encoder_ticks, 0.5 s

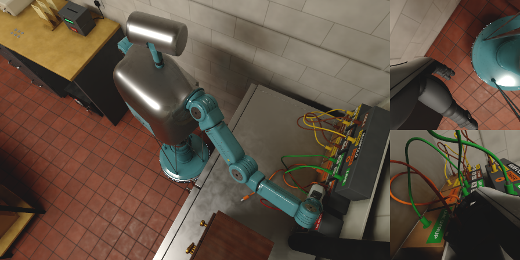R joints -22 61 96 50 67 -93 -96, 122 -816 1216, 22 -35 -91, 96 23 14, 3, tips 19 34 106, 20 59 107, 7 45 63. L joints 5 7 -33 27 17 -40 26, 93 231 657, -75 -4 -66, -65 -16 75, 96, tips 15 12 123, 21 -106 124, 4 -106 125. Torso joints 524. Base. Camera -298 -561 2282, 25 30 -92, 70 -71 -5
1792,2737,3144,2613,2814,991,957,3,19,34,106,20,59,107,7,45,63,2102,2124,1671,2350,2246,1595,2341,96,15,12,123,21,-106,124,4,-106,125,524,0,0,2048

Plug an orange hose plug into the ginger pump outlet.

1787,2778,3150,2531,2810,1008,921,0,21,57,92,24,36,91,7,44,63,2099,2125,1669,2358,2241,1591,2347,96,15,12,123,21,-106,124,4,-106,125,524,0,0,2048
